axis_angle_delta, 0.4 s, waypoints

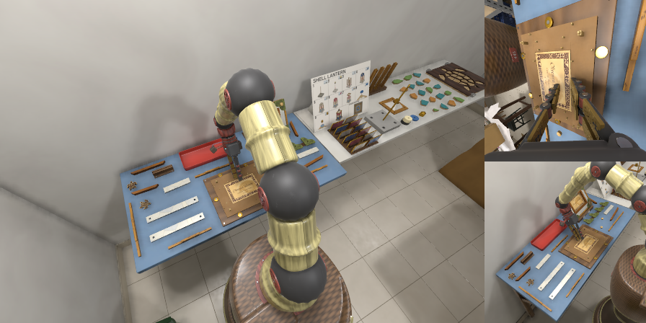R 497 -104 49, -50 5 -87, 86 -7 -50, 24. Base. Camera 42 152 895, 50 -30 -81, -52 -86 0

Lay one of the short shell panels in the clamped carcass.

position: 0.4 0.0 0.7; rotation: -0.38 -0.91 0.13 0.1
base: 0.0 0.0 0.0
